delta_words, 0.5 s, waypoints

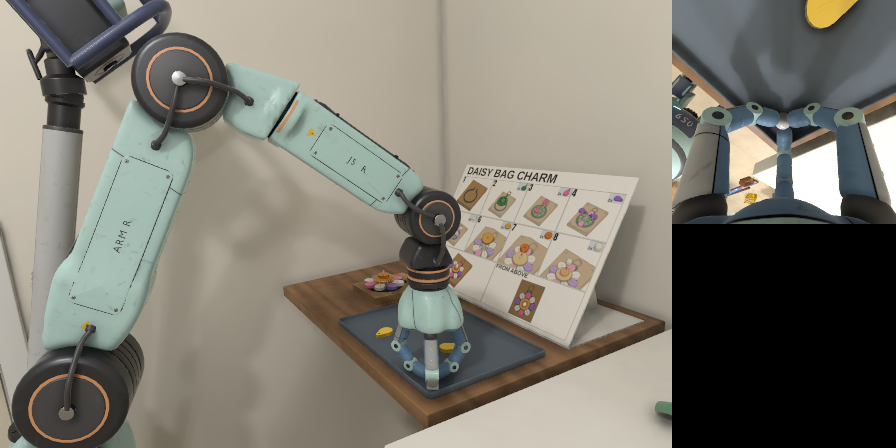R 115 383 616, 0 100 0, 76 -1 -65, 12, tips 0 -14 132, 11 6 132, -12 8 133. Base. Camera 390, -2 22 98, 100 7 0

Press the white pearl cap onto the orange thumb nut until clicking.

R up 42 away 10 close 12t500502499i498499499m504497498 B500500500
